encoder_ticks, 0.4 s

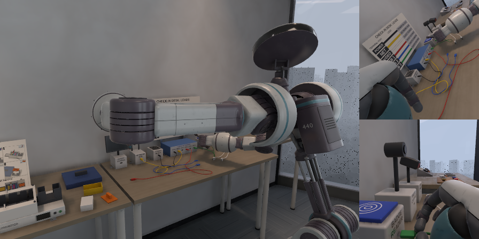R joints 71 22 -52 61 -21 -92 133, 941 -368 838, 57 -37 -73, -13 -92 37, 0, tips 23 47 133, 31 66 137, 9 56 78. L joints 58 95 -38 108 -55 48 128, 595 481 1088, 16 -10 -98, -60 78 -18, 10, tips 22 -37 154, 23 -79 155, 9 -55 93. Torso joints 482. Base. Camera -472 917 1425, 81 -55 -18, -56 -83 0
2852,2294,1457,2745,1810,1000,3559,0,23,47,133,31,66,137,9,56,78,2706,3123,1613,3279,1423,2599,3510,10,22,-37,154,23,-79,155,9,-55,93,482,0,0,2048

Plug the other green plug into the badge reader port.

2852,2293,1458,2741,1809,1006,3560,0,25,56,128,30,54,129,9,56,78,2706,3122,1614,3278,1422,2600,3511,10,22,-37,154,22,-79,155,9,-55,93,482,0,0,2048
